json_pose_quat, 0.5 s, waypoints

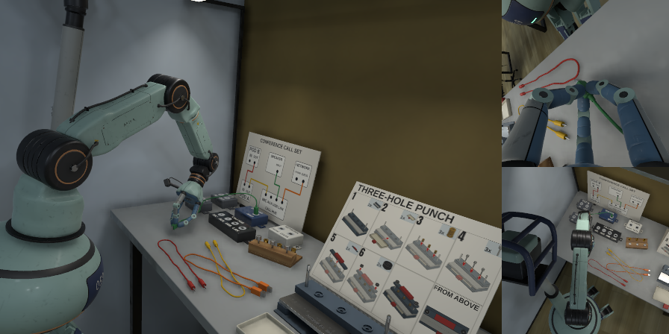R 245 308 43, -39 -58 -71, 40 59 -70, 5, tips 0 -9 143, 11 3 146, -11 3 146. Base. Camera 242 -911 539, 19 95 -23, 98 -18 7
{"arm": {"position": [0.245, 0.308, 0.043], "rotation": [0.112, -0.271, -0.885, 0.361], "gripper": 0.005, "thumb": [0.000, -0.009, 0.143], "index": [0.011, 0.003, 0.146], "middle": [-0.011, 0.003, 0.146]}, "base": [0.000, 0.000, 0.000]}

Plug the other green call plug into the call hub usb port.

{"arm": {"position": [0.255, 0.308, 0.087], "rotation": [0.159, -0.244, -0.910, 0.296], "thumb": [0.000, 0.001, 0.138], "index": [-0.014, -0.006, 0.130], "middle": [0.014, -0.006, 0.130]}, "base": [-0.001, -0.001, 0.001]}
